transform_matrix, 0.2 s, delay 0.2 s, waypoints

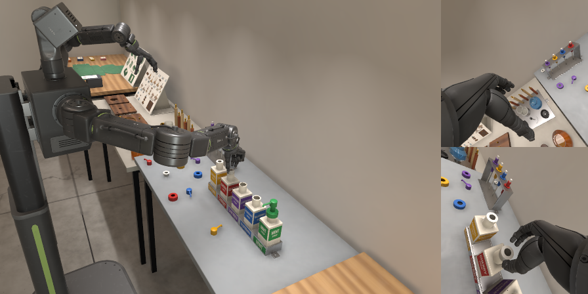R 577 -287 172, -2 -2 -100, 87 49 -3, 36, tips 12 15 105, 20 63 105, 5 64 105, -8 34 54, -18 33 49. L 482 302 415, 0 0 -100, -100 0 0, 81, tips 13 10 103, 18 -89 104, 3 -90 105, -11 -90 102, -24 -88 86. Base. Camera -93 -1189 829, 50 74 -45, 84 -55 4
right matrix: -0.493 0.869 -0.023 0.577 0.870 0.493 -0.020 -0.287 -0.006 -0.030 -1.000 0.172; gripper: 0.036; thumb: 0.012 0.015 0.105; index: 0.020 0.063 0.105; middle: 0.005 0.064 0.105; ring: -0.008 0.034 0.054; little: -0.018 0.033 0.049
left matrix: 0.001 -1.000 -0.002 0.482 -1.000 -0.001 0.000 0.302 0.000 0.002 -1.000 0.415; gripper: 0.081; thumb: 0.013 0.010 0.103; index: 0.018 -0.089 0.104; middle: 0.003 -0.090 0.105; ring: -0.011 -0.090 0.102; little: -0.024 -0.088 0.086
base: 0.000 0.000 0.000

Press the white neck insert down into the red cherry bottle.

right matrix: -0.486 0.874 -0.011 0.574 0.874 0.486 -0.006 -0.287 -0.001 -0.012 -1.000 0.177; gripper: 0.024; thumb: 0.012 0.025 0.105; index: 0.020 0.055 0.105; middle: 0.005 0.055 0.105; ring: -0.008 0.034 0.055; little: -0.018 0.033 0.050
left matrix: 0.001 -1.000 -0.002 0.482 -1.000 -0.001 0.000 0.303 0.000 0.002 -1.000 0.416
base: 0.000 0.000 0.001
